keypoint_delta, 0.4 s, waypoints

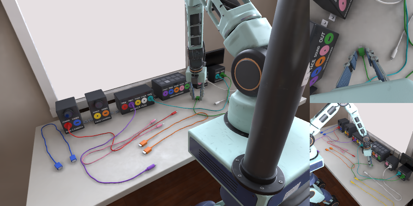R 193 499 906, 10 97 24, 93 0 -37, 34. Base. Camera 1303, -5 50 87, 100 10 0

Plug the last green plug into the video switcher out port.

R500504500530500488470500512 B499500500
